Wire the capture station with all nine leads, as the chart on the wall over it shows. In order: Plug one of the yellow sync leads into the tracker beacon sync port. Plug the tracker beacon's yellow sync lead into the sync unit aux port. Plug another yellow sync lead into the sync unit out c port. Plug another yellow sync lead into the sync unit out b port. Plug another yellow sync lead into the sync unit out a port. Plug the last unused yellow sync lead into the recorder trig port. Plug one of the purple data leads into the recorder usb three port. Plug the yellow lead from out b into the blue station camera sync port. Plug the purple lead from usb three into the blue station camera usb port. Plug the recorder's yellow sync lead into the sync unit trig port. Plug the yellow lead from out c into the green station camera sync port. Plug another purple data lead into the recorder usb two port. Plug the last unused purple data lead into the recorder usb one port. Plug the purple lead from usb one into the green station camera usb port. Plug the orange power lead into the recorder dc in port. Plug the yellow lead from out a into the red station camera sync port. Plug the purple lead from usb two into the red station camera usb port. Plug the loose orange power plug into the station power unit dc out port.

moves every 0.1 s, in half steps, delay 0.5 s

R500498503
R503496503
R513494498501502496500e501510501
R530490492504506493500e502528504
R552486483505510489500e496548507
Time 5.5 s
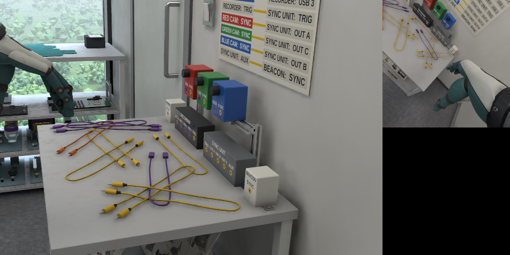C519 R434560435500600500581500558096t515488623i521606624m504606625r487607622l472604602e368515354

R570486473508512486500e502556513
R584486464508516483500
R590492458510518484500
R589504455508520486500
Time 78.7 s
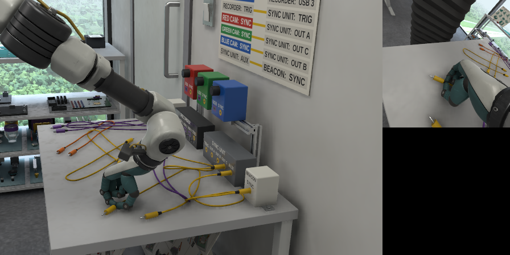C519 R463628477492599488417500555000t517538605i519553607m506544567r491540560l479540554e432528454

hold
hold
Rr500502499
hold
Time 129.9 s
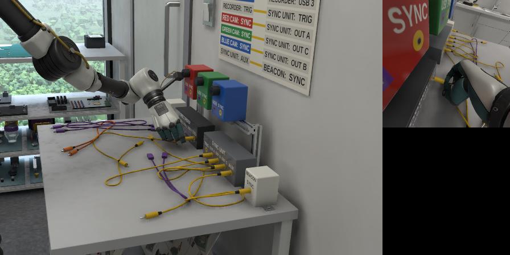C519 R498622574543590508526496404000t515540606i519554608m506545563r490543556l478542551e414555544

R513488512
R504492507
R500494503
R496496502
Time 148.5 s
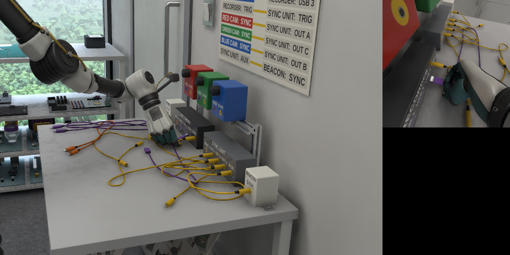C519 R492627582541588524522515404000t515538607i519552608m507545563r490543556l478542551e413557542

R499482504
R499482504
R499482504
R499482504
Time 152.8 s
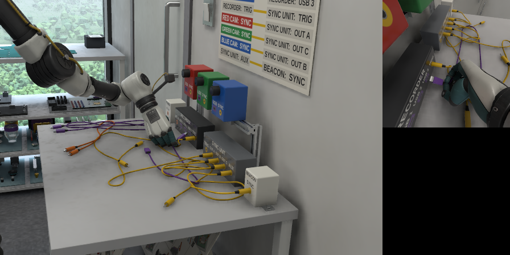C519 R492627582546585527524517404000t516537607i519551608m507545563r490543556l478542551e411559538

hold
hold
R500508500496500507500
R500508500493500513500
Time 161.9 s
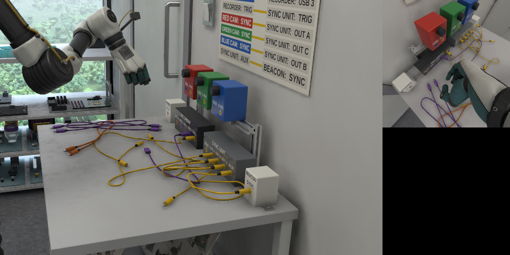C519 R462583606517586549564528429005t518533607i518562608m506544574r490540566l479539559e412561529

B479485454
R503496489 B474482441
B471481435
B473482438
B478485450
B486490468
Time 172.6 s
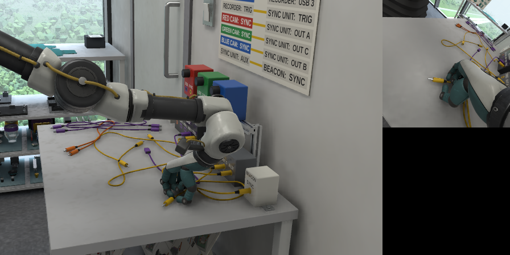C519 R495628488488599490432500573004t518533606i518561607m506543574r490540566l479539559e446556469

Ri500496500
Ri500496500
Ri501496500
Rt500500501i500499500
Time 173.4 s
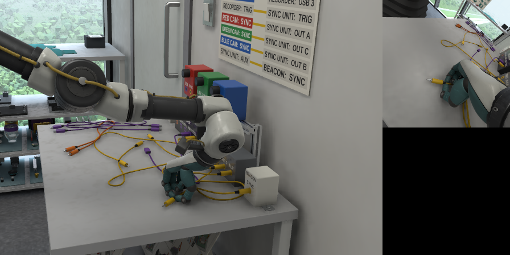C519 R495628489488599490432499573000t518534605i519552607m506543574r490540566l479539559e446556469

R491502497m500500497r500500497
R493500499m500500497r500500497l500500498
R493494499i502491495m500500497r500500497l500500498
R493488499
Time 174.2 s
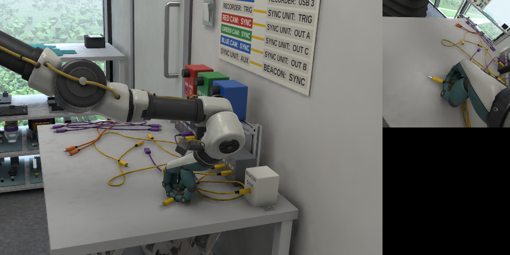C519 R495628489488599490432499573000t518536605i519551606m506544568r490540561l479540555e446556469

hold
R496492499m500501499r500502499
Rt500505498
Ri500495497
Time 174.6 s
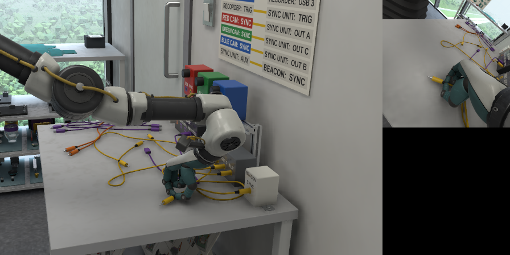C519 R495626488488599490432499573000t518536605i519551607m506544565r490541557l479540552e445558466

hold
Ri501495497
R493496499
R491496497
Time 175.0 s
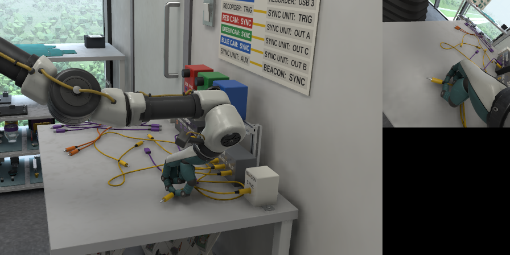C519 R495624488488599490432499574000t518536606i520551608m506545563r490542556l478541551e445559463

hold
hold
hold
R500492503499510499500t500506497i501494496
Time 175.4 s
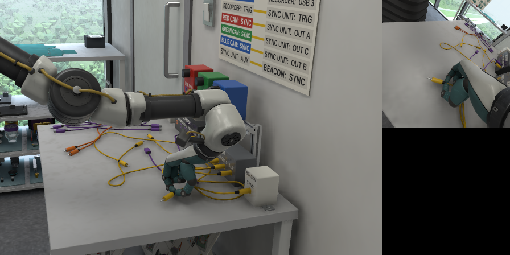C519 R495624488488599490432499574000t518536606i519551608m506545563r490543556l478541551e445559463

R504490507500520497500
R509484511503534497500
R510478515504544498500
R512468522506558500500
R511460529507564504500
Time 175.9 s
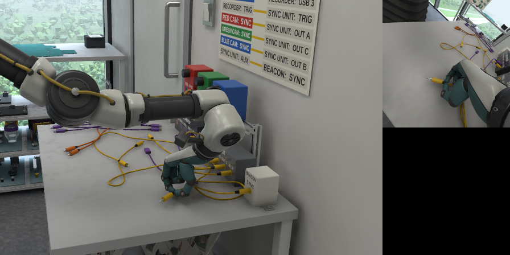C519 R495624488488599490432499574000t518536606i519551608m506545563r490543556l478541551e444560462

R506454534509568505500t501508497i502492496
R504452534507566507500t500507497i501493496
R501452534506566506500t501508496i502492495
R504454534504562504500t501510495i502491494
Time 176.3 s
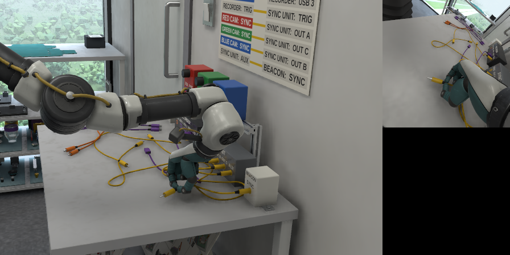C519 R497621491487599494453499588000t518536606i519551608m506545563r490543556l478541551e442562451

R502458532504560501500t501508496i502492495
R502462532506556500500t500507497i501493496
R499464533507552496500
R497466533507548493500
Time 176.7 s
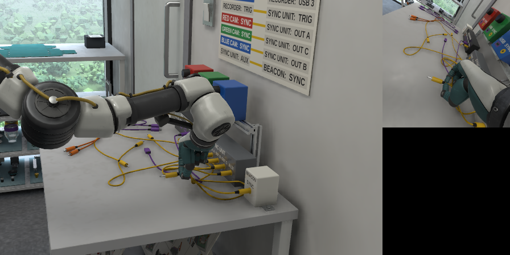C519 R499613498483598505496494600000t518536606i519551608m506545563r490543556l478541551e439561436

R494468533505546491500
R492472531507544490500
R492474528507546490500
R491476524508548488500
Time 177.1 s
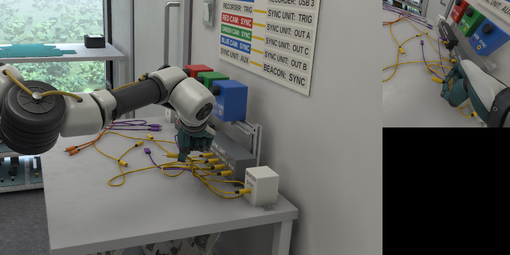C519 R500607504485598513531492595000t518536606i519551608m506545563r490543556l478541551e436559427

R495476520508550488500t501508496i502492495
R498478514508554488500t501510495i502490494
R503476508510562490500t501511494i502489493
R509478503510568493500t502513493i503488491
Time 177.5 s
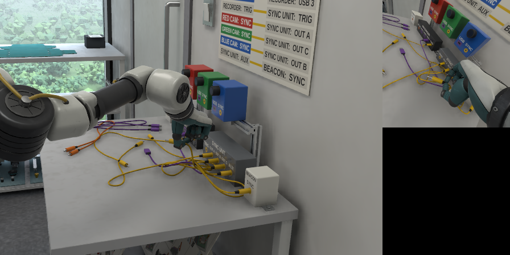C519 R500601510496598520559486580000t518536606i519551608m506545563r490543556l478541551e432561423

R511480497510570496500t502514492i503487490
R513484495510570498500i503486490
R514488494508572500500
R513492495509572503500t501514492
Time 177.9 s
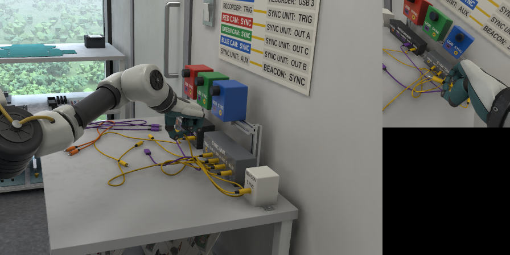C519 R500596514513596525583476550000t518537606i519551608m506545563r490543556l478541551e422575431

R510494498507574504500
R506496503507572504500
R503498508506572506500
R500498514504574507500
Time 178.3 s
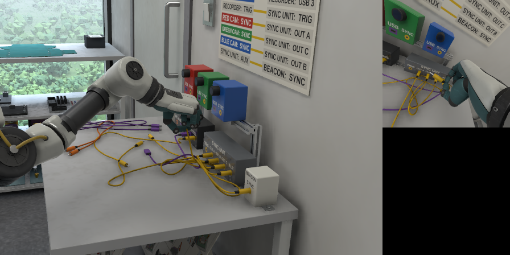C519 R503593514526594523596472505000t518537606i519550608m506545563r490543556l478541551e415586449

R495496520502574507500
R489494526499574504500
R482492530494572503500
R481488534492568500500
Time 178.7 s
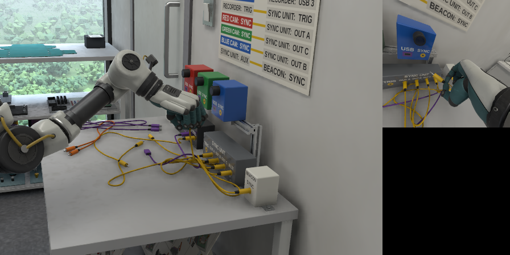C519 R505592513533593514587475458000t518537606i519550608m506545563r490543556l478541551e413587471

R489486531489552497500
R505486527490536496500
R519490521
R526494514500506500500t502512493i503488492
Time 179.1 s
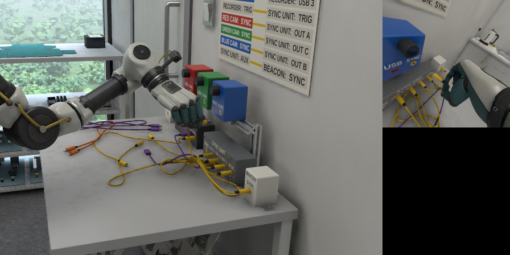C519 R505592516533594500561479424000t518537606i519550608m506545563r490543556l478541551e415582488

R519498507t501508496i502492495
Rt500507497i501493496
hold
hold
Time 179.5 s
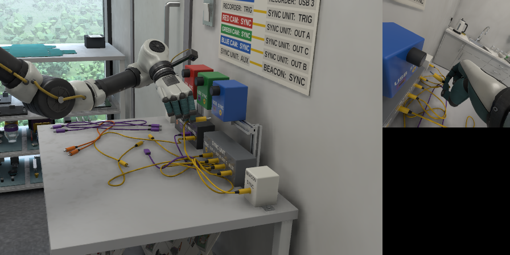C519 R504590523531593481527472408000t518537606i519550608m506545563r490543556l478541551e421566506

R497496500
hold
R500494497
R503494491499500499500
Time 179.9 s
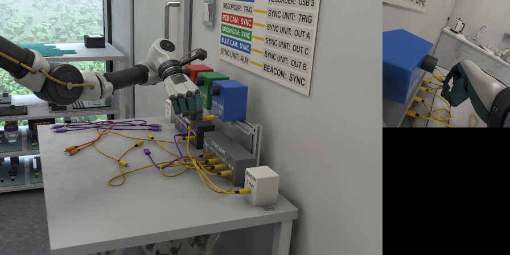C519 R507590524530593481526473407000t518537607i522551609m506545563r490543556l478541551e423563508

R505492489
R507492487
R507492490
R507494496
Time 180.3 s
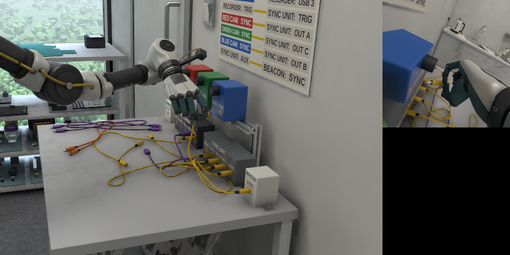C519 R507590524530593481526473407000t517537607i525550609m506545563r490543556l478541551e423563508

R506496500
hold
R497496500
hold
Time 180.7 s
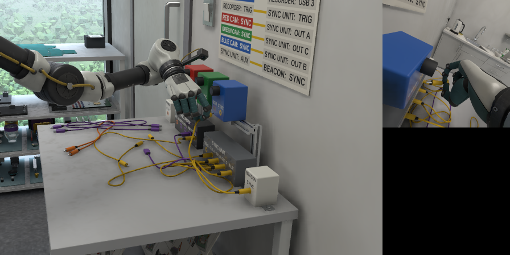C519 R509590522531593480526472408000t517537607i525550609m506545563r490543556l478541551e424563507

hold
hold
hold
R497496500
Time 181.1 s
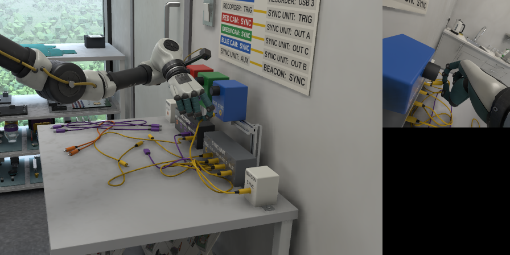C519 R510590522531593480526472408000t517537607i525550609m506545563r490543556l478541551e425562507

R499496501
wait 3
R501494496
R506492494
R507492496
R506494500
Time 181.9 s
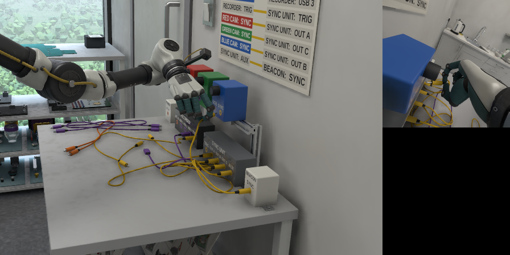C519 R510590522531593480526472408000t517537607i525550609m506545563r490543556l478541551e425562507

R504496504
R503496506
R499494507
R495492509
R492490512t502508496
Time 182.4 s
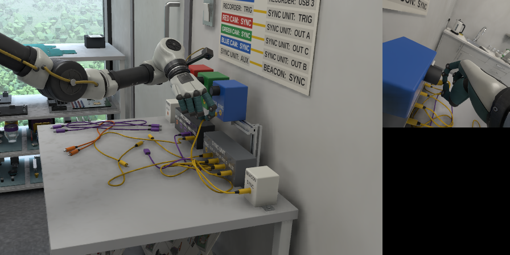C519 R512589521531593480526472408000t517537607i525550609m506545563r490543556l478541551e426561507

R492492512t502509495i496493494
R492492512t503511494i497491493
R493494510t503512493i498490492
R493492510t503513493i500487491
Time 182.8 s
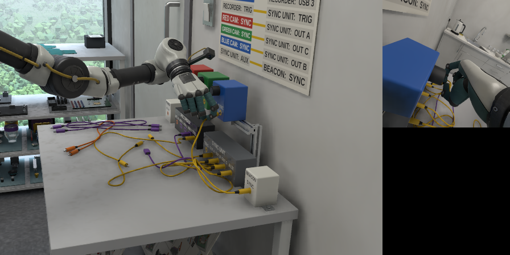C519 R513589522530593480526472408000t517537607i525550608m506545563r490543556l478541551e427559508

R493492510t504514492i503486489
R492490512
R492492512
R493492510t504512493i503488491
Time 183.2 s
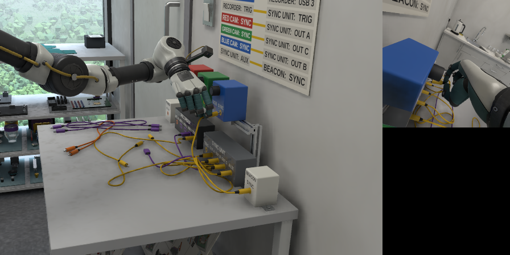C519 R511588525531593480526472408000t515537606i520551608m506545563r490543556l478541551e426558510

R497494506t504508496i502491494
R497494503t503507497i501493495
Ri502492495
Rt503509496i500491494
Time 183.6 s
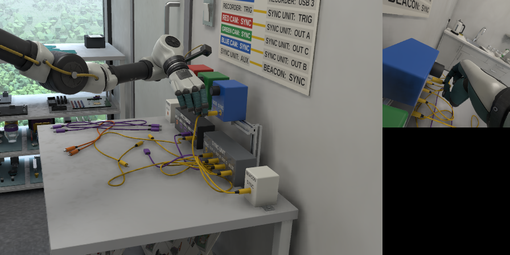C519 R510587527531593481526472408000t515538606i519551608m506545563r490543556l478541551e426557511

Rt503511495i499490493
Rt503507497i501492495
Rt503506497i501493495
Rt503504498i501495496
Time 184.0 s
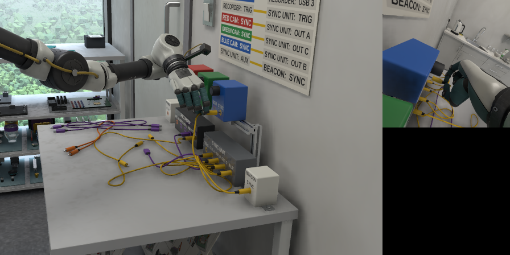C519 R510587528531593480526472408000t516537606i522551609m506545563r490543556l478541551e425556512

R499496499i500495497m500500501r499500501
R501496499m500500502l501500501
R503496500t502503499i499496497m500499503r500499503l501499502
R504496498i500496497m500499503l501499503
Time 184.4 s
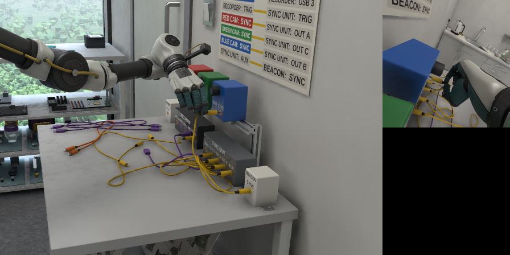C519 R510587528531593480526472408000t515537606i520551609m506545563r490543556l478541551e425556512

R504496498m500499503r500499502
R506496500m500500502
R506496500
R503496500
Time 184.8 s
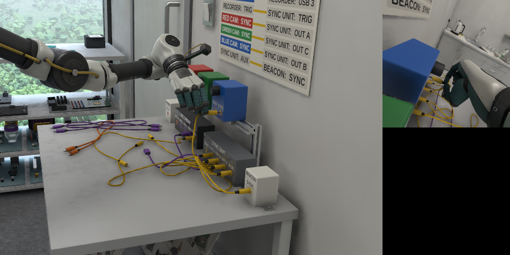C519 R510587528531593480526472408000t515537606i519551609m506544565r490542557l479541552e426556512

R503496500
hold
hold
hold
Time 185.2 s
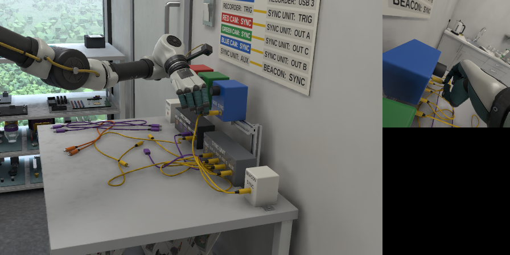C519 R511587528531593480526472408000t515537606i519551609m506544567r490542560l479540554e426555512

hold
hold
R501494501
R503494503
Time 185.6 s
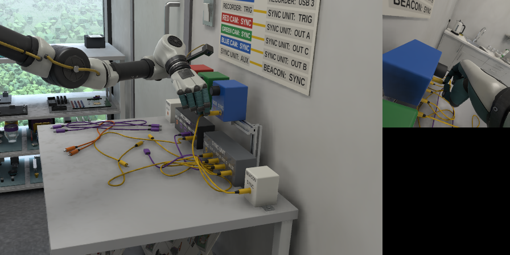C519 R512588527531593480526472408000t515537606i519551609m506544567r490542560l479540554e427554512

R506494503
R506494503
R506494503
R506494506
R507494504
R504496504
hold
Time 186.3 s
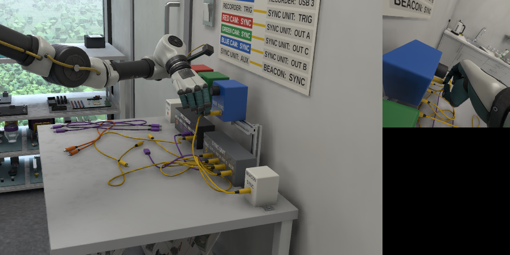C519 R512588528531593480526472408000t514537606i519551609m506544567r490542560l479540554e427553512

hold
hold
R504492507t504509496i502491495m500500501r500500501l500500501
R506490514i502491494
